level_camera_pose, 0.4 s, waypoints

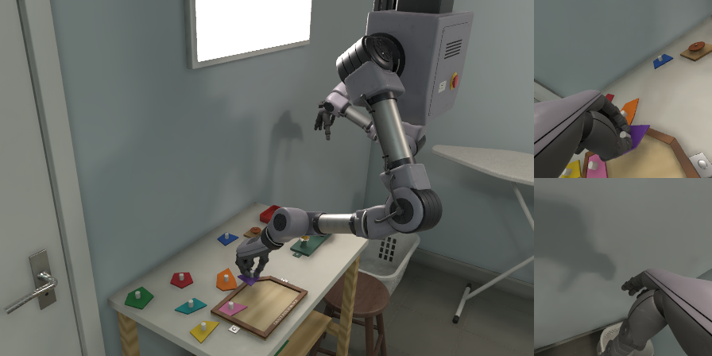R 247 592 1811, -5 100 3, -24 -4 97, 96, tips 15 -12 123, 26 105 124, 5 106 125, -16 106 122, -40 102 103. L -22 760 1063, -1 100 1, 91 2 -41, 5, tips 15 -37 124, 21 -57 125, 5 -56 125, -12 -42 56, -28 -39 51. Base. Camera 1671, 1 41 91, 100 -2 0
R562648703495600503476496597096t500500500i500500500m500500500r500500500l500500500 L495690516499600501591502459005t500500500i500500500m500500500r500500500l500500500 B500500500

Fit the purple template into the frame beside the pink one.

L490691506498600500599502489000t501490497i500505498m500505498r500501500
